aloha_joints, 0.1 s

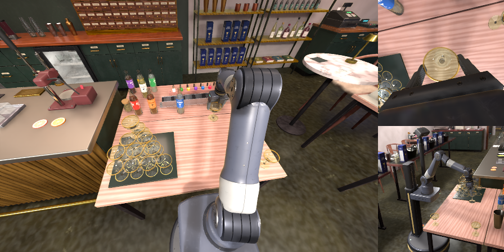R joints 11 41 66 4 61 -20, 626 -96 259, 21 3 -98, 13 -99 0, 82. Torso joints 545. Base. Head -7 48. Camera 20 143 777, 66 -8 -74, -12 -99 0
[0.194, 0.710, 1.154, 0.075, 1.073, -0.351, 0.74, 0.545, 0.000, 0.000, 0.000, -0.123, 0.837]

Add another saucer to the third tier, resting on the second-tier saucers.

[0.114, 0.623, 1.214, 0.058, 1.099, -0.264, 0.72, 0.545, 0.000, 0.000, 0.000, -0.123, 0.837]
